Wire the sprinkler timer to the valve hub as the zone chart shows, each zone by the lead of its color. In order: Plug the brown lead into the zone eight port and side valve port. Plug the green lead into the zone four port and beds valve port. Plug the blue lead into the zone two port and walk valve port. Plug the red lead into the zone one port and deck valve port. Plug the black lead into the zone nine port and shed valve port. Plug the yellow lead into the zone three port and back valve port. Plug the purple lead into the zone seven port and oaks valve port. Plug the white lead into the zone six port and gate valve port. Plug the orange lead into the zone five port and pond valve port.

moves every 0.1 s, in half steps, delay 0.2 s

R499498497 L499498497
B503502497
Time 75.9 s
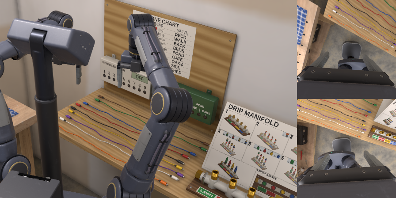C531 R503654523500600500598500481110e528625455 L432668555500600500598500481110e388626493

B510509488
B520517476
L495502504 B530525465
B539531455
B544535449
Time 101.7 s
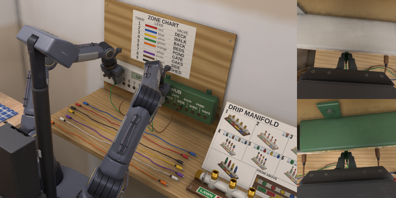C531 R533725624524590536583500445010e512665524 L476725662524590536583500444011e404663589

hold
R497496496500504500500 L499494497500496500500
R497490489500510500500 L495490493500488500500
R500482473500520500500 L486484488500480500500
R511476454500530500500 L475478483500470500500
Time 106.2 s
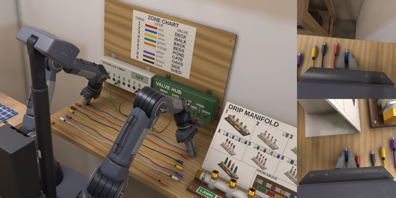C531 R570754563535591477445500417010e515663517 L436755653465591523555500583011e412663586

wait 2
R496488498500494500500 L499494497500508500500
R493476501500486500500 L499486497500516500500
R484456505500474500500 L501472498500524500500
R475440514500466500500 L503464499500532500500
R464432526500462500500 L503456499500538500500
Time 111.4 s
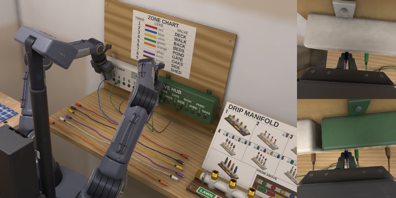C531 R526725628524590535583499444010e510667530 L462725671523591535583500444011e400664591

R498500495 L498498495
hold
hold
R498500495500500500510 L499498497500500500510
hold
hold
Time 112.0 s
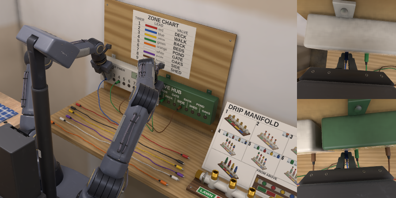C531 R526725628524590535583499444010e510666529 L462725671523591535583500444011e399664590

hold
hold
R499496497
L499498497
R499490493500506500500 L497494494500494500500
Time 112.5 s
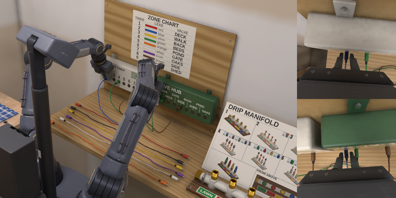C531 R526725627524590535583499444020e510666528 L462725671523591535583500444021e399664590

R499482481500514500500 L492488489500486500500
R503470459500526500500 L484480483500474500500
R510466438500534500500 L475476474500466500500
R523470422500538500500 L467480464500462500500
R532478413502538501500 L460486461500462500500
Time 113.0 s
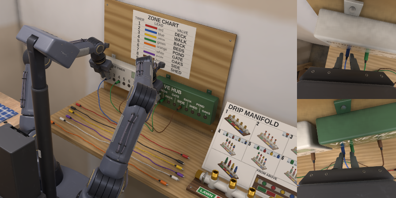C531 R527720620530590530572499431020e507662523 L459722668517591538591500460021e398661586

R536488413500538500500 L458496464500462500500
R542494411500540500500 L456504463500462500500
R544500412499540502500 L453512464500462500500
R543506414499538502500 L455516465500462500500
R545512415500538500500 L456524468500460500500
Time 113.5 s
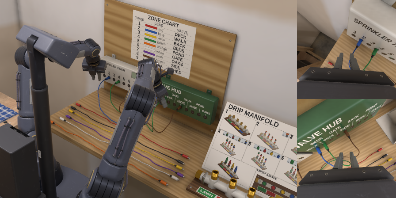C531 R537717596539590518542500409020e507657508 L447721658503591542600500495021e393657576

R545518418498538499500 L458528472500462500500
R546524420498538499500 L461534475500462500500
R546530420500538500500 L462538478499460502500
R545538427500538500500 L465540480499462502500
R543546430500538500500 L468544483500462500500
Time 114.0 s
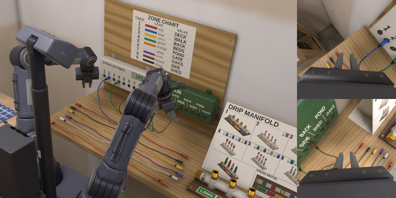C531 R550723574543590503507500400020e508655497 L436730651487591540595500531021e391656573

R539556439500540500500 L471548487500460500500
R533560450500540500500 L476546490500462500500
R527562465500538500500 L479542493500462500500
R517558475500538500500 L482536495500462500500
R509548487500538500500 L488528496500462500500
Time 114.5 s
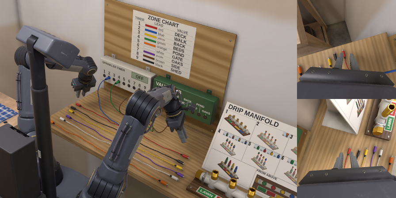C531 R560738560541590487470500405020e510656499 L429742648473591533578500563021e396657576

R504538493500536500500 L490522497500464500500
R502526496500528500500 L495516497500472500500
R499514497500518500500 L497508496500480500500e510506515
R499504497500508500500 L497502496
R498500499 L498500499
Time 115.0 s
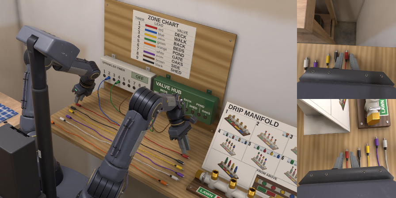C531 R561747558536590476445500416020e511658507 L427748648465591524557500582021e402658580

L498498499500500500500
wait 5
L498500499
hold
hold
hold
R499512497 L501510498
R499524497 L503522499
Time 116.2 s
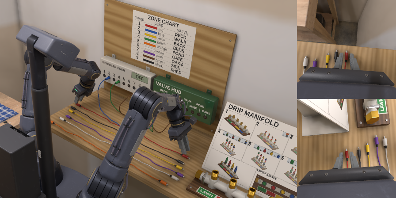C531 R561748558535590476444500417020e512658509 L427749648465591523555500583021e402659581

R499526497503500499500 L500524500501502498500
R498520499 L498518499
R499512497 L499512497
R501508498 L501508498
hold
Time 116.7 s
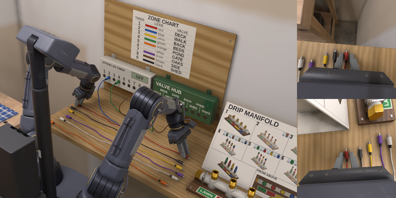C531 R561753558535591477444501417020e512659510 L427753648465591524556500583021e404660583

R498500499
R498498499500500500479 L498498499500500500479
hold
hold
hold
hold
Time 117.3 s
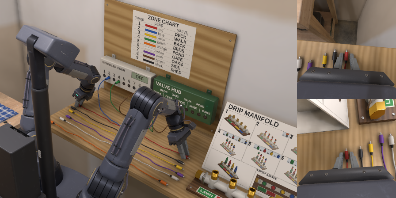C531 R561754558535591477444501417011e512659511 L427754648465591524556500583021e404660583

hold
hold
hold
R498490499500492500500 L501492498500508500500
R497480501500484500500 L502484496500516500500
R493462505500476500500 L505472496500526500500
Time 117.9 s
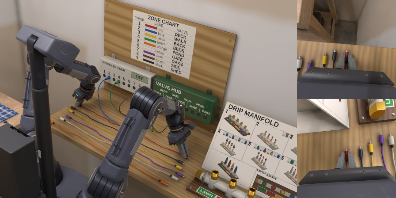C531 R561754558536591477446501416010e512659510 L427754648466591524558500582011e404660583

R487448511500468500500 L508462497500534500500
R481442524500462500500 L512454499500536500500
R475442534500462500500 L512450502502536501500
R473448542500462500500 L515450506500536500500
R470452548500462500500 L518448509500538500500
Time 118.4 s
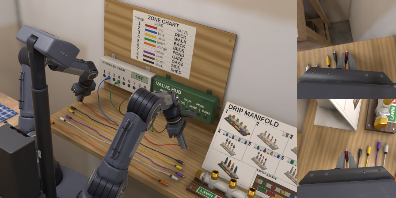C531 R557741563541591489473500404010e510656502 L430744648474591534579500561011e396657577

R468456553501462498500 L519452515500538500500
R467460555501462498500 L523454517500538500500
R468464558500462500500 L523456521500538500500
R468468558500462500500 L524458524501538498500
R467470559500462500500 L526462527501538498500
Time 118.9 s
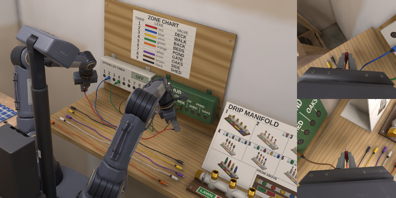C531 R549729578542591504509500400010e508655501 L436731652488591540596500529011e391656574

R467474564500462500500 L530466529500538500500
R469478567500462500500 L532472535502538501500
R472482567500462500500 L531478536502538501500
R473486565501462498500 L531484536500538500500
R477492565503462499500 L531494536500538500500
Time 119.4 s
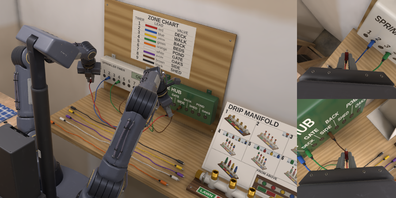C531 R541723594539591517541500409010e508656507 L443723661502591542600500497011e391657576

R484498561502462501500 L528500533501538498500
R491504552500462500500 L525506526501538498500
R496508538500464500500 L518508518502538501500
R500510530500464500500 L513508514502536501500
R502508517502472501500 L510506507500528500500
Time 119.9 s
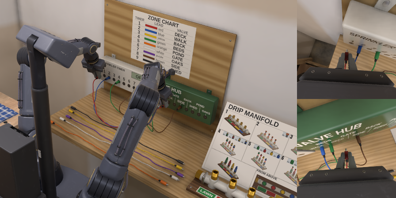C531 R537723612529591531573500432010e511661516 L451723670518591538591500458011e394661585

R503506508503482499500 L505504503500520500500
R501502503501490498500 L503500499
hold
hold
hold
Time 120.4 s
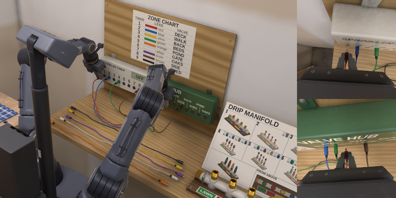C531 R537725615524590535583500444010e514662516 L453725672524591535583500444011e393662587

hold
hold
R502498496
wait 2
R499500497
hold
L501498498
R503498504499500502500 L503498504500502500500
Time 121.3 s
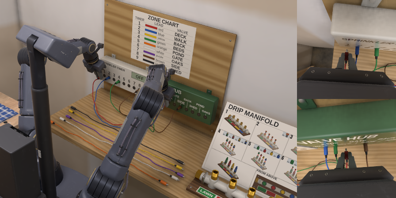C531 R538725615524590535583500444010e514662516 L453725671523591535583500445011e393662587

R503500511 L507498508
R507500513 L510500512
R508498511 L511500510
R510498512503500499500 L510498512501500498500
R511498517505500498500 L512498515504500497500
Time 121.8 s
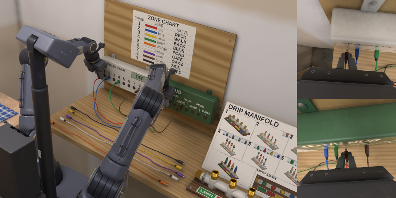C531 R539725617524591535583500444010e514663519 L454725674524591535583500444011e395663590

R516498522 L513498518
R516500522505498496500 L514498521506500497500
R514500521 L514498521
hold
R510500515505500498500
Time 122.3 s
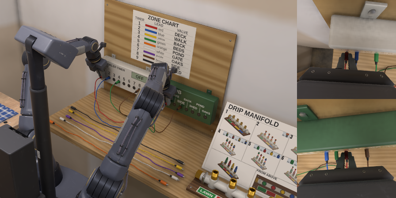C531 R540725619524591535583500444010e515665522 L456725676524590535583500444011e397665592

hold
R509500514 L510498512
R504500505504500497500e505500494 L504498505503500499500
R497500496502500501500 L497498496500500500500
R497500494 L498498495
R498500495500500500500 L498498495
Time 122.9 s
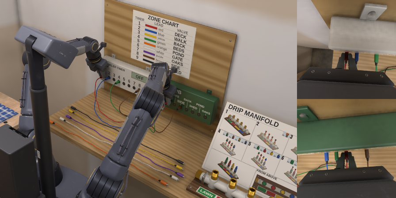C531 R540725619524591535583500444010e516665521 L456725676524591535583500444011e397665591

R497500496
hold
R497500496500500500510 L498498495500500500510
hold
L498498495
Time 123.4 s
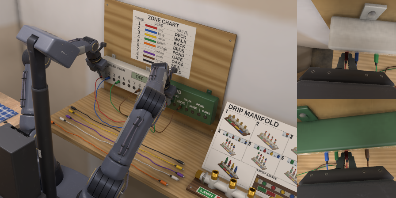C531 R540725619524591535583500444010e516664521 L456725676524590536583500444011e396664591

hold
hold
hold
R499498497
R498492490500506500500 L496494495500494500500
R497484480500514500500 L490486488500486500500
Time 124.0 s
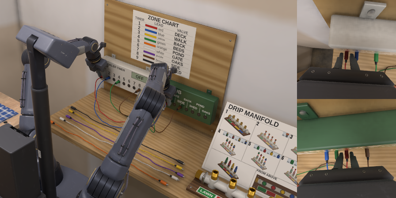C531 R539725619523591535583500444020e515664520 L455725675524590535583500444021e396664591

R497478462500526500500 L483478477500474500500
R500476444500534500500 L475476466500466500500
R507482427500536500500 L468480458500464500500
R513488419500538500500 L464486452500462500500
R517496416500538500500 L462496451500462500500
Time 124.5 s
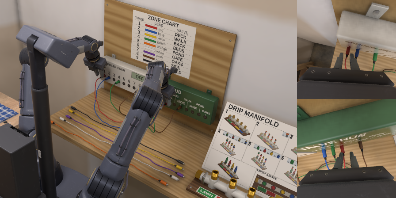C531 R539721611529591530572500430020e512661515 L452721671517591539591500459021e395661585

R519504417499540502500 L461504450500462500500
R519508420499538502500 L461510450499462502500
R520512418498538499500 L461514450499462502500
R521518416498538499500 L460520452500462500500
R522520419500540500500 L461526455498462499500
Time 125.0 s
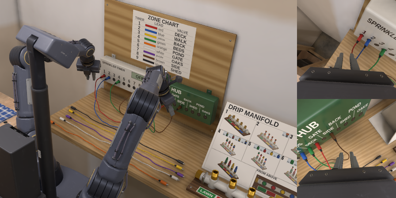C531 R544721589538591518542501409020e509656502 L442721658503590543600500494021e389656575

R520524423500538500500 L463530458498462499500
R520528423500538500500 L464534461500462500500
R521534425500538500500 L467538464500462500500
R520540427499538502500 L468546467500460500500
R518546435497538501500 L472550472500460500500
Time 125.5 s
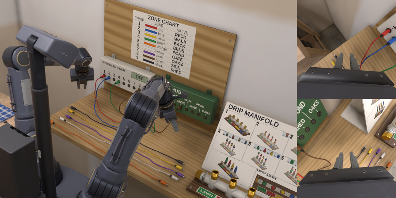C531 R550727568542591503507500400020e508654492 L431729647488591541596500529021e385655569

R515548445500538500500 L475548478500462500500
R511550454500540500500 L478546486500462500500
R508546463500540500500 L483540489500462500500
R502540479500536500500 L488532494498464499500
R500532487500536500500 L491524495498466499500
